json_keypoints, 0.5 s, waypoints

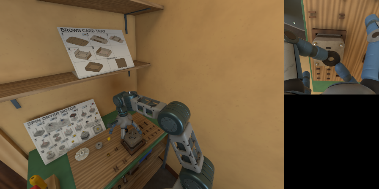R 487 59 176, 0 1 -100, 93 -37 0, 26, tips 0 -22 127, 98 0 155, 0 23 127, -99 0 156. Base. Camera 24 128 728, 80 -33 -50, -38 -93 0
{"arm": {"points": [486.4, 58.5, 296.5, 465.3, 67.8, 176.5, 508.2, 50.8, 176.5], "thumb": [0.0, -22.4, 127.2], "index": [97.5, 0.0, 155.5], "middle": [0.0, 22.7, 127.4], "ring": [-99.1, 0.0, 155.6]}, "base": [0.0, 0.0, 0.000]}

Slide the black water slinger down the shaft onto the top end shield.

{"arm": {"points": [496.4, 9.4, 304.3, 481.9, 15.4, 184.3, 511.3, 3.7, 184.4], "thumb": [0.0, -17.5, 123.3], "index": [98.0, 0.0, 155.2], "middle": [0.0, 14.6, 121.2], "ring": [-98.5, 0.0, 155.9]}}
